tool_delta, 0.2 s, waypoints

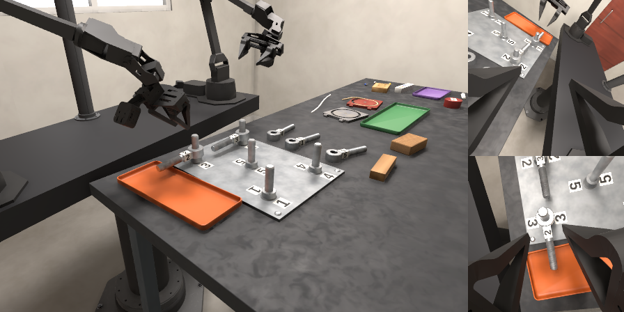R -135 277 756, 35 87 36, 76 -4 -65, 45. L 49 179 1107, -53 47 -71, -84 -20 50, 66. Camera 394, 0 43 90, 100 1 0

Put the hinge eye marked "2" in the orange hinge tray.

R495500516500500502500 L500500500
